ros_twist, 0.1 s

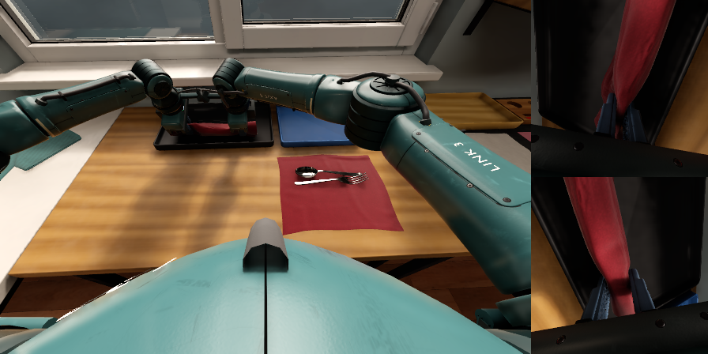R 616 73 41, 40 -1 -92, 92 3 40, 26. L 610 240 40, 39 0 -92, -92 -3 -39, 10. Base. Head 0 52. Camera 105 0 432, 62 0 -78, 0 -100 0

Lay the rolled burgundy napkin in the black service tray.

right_twist: {linear: {x: 0.055, y: 0.007, z: -0.021}, angular: {x: -0.01, y: -0.11, z: 0.00}}
right_gripper: {position: 0.024}
left_twist: {linear: {x: 0.051, y: 0.001, z: -0.028}, angular: {x: 0.00, y: -0.09, z: 0.00}}
left_gripper: {position: 0.008}
cmd_vel: {linear: {x: 0.000, y: 0.000}, angular: {z: 0.00}}
head: {pan: 0.00, tilt: 0.00}
